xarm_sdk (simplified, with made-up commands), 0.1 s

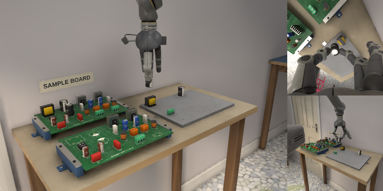R 583 -282 139, 0 0 -100, 10 -100 0, 25, tips 0 -26 175, 30 102 172, 0 22 178, -30 104 172. Base. Camera 395 658 404, 21 -92 -34, -98 -21 -2
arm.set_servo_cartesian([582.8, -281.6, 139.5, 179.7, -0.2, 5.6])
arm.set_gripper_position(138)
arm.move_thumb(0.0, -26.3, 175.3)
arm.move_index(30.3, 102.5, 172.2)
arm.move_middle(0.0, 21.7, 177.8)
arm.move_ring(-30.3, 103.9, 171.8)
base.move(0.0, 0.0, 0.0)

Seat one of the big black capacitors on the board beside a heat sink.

arm.set_servo_cartesian([608.8, -220.9, 141.3, 180.0, 0.1, 5.6])
arm.set_gripper_position(56)
arm.move_thumb(0.0, -17.9, 172.6)
arm.move_index(30.3, 94.5, 176.2)
arm.move_middle(0.0, 8.6, 173.6)
arm.move_ring(-30.3, 95.9, 175.8)
base.move(0.2, 0.0, 0.0)
